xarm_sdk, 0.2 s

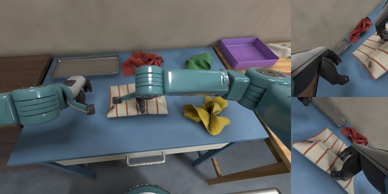R 467 -23 808, -16 0 -99, 99 -1 -16, 47, tips 15 19 124, 21 80 125, 4 81 125. L 482 172 862, 18 0 -98, -98 0 -18, 52, tips 15 -14 124, 21 -80 125, 4 -80 125. Base. Head -6 54. Camera 178 -7 1262, 58 -6 -81, -10 -99 0
right.set_servo_cartesian([466.8, -22.8, 807.5, -170.8, 0.0, 89.7])
right.set_gripper_position(418)
right.move_thumb(15.1, 18.6, 124.2)
right.move_index(21.2, 80.5, 125.1)
right.move_middle(4.3, 81.0, 124.8)
left.set_servo_cartesian([481.8, 172.1, 862.2, -169.8, -0.1, -90.1])
left.set_gripper_position(456)
left.move_thumb(15.3, -13.5, 124.5)
left.move_index(21.1, -80.1, 125.3)
left.move_middle(4.1, -80.0, 125.2)
base.move(0.0, 0.0, 0.0)
head.move(-5.8, 54.3)

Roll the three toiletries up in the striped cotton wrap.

right.set_servo_cartesian([468.9, -22.5, 812.4, -164.3, -0.2, 89.7])
right.set_gripper_position(286)
right.move_thumb(15.9, 29.4, 122.5)
right.move_index(21.0, 74.1, 124.6)
right.move_middle(4.4, 77.9, 124.3)
left.set_servo_cartesian([478.4, 166.7, 862.2, -168.6, -0.2, -90.1])
left.set_gripper_position(453)
left.move_thumb(15.4, -13.9, 124.4)
left.move_index(21.0, -79.8, 125.3)
left.move_middle(4.1, -80.1, 125.1)
base.move(0.1, 0.1, 0.0)
